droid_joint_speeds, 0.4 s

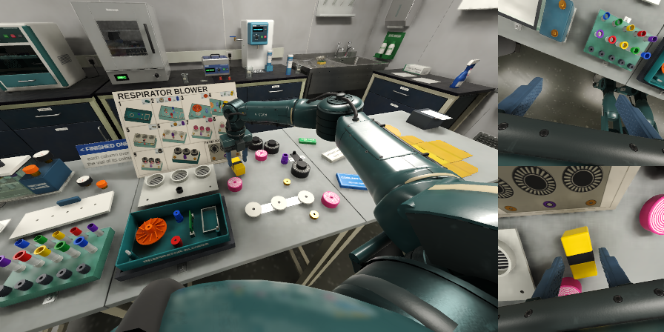R joints 91 29 -103 62 -84 79 -148, 591 -219 50, 1 0 -100, 0 -100 0, 53. L joints -7 115 18 104 116 -94 20, 373 424 265, 0 0 -100, 0 -100 0, 110. Torso joints 389. Base. Head -26 41. Camera 105 -37 475, 68 -33 -66, -43 -90 0

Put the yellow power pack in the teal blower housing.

[-0.08, -0.02, -0.01, -0.04, -0.03, -0.08, -0.01, 0.52, 0.00, 0.00, 0.00, 0.00, 0.00, 0.00, 0.00, 0.00, 0.000, 0.000, 0.000, 0.000, 0.00, 0.00]
